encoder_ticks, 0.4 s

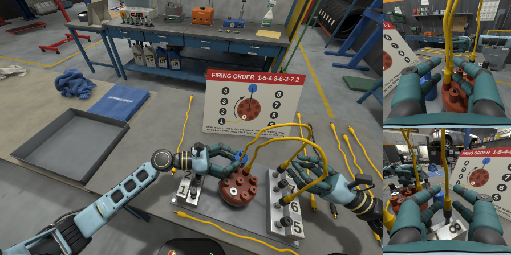R joints -46 23 42 118 132 -66 0, 344 -332 164, 71 71 -3, 71 -71 -1, 21, tips 18 -19 131, 19 18 131, -19 18 131, -19 -19 131. L joints 15 21 -47 108 99 -40 21, 360 -134 165, 1 -100 -2, -100 -1 1, 22, tips 18 19 131, 19 -19 131, -19 -19 131, -19 19 131. Torso joints 752. Base. Head 0 49. Camera 130 -2 590, 66 0 -75, 0 -100 0
1526,2313,2520,3391,3546,1300,2051,21,18,-19,131,19,18,131,-19,18,131,-19,-19,131,2214,2286,1517,3282,3174,1588,2284,22,18,19,131,19,-19,131,-19,-19,131,-19,19,131,752,0,0,2048,2047,2603

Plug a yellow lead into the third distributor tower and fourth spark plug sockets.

1522,2336,2679,3312,3592,1108,2102,21,18,-19,131,19,19,131,-19,18,131,-19,-18,131,2208,2457,1630,3398,3263,1492,2334,22,18,20,132,19,-19,131,-19,-19,131,-19,18,131,753,0,0,2048,2047,2603
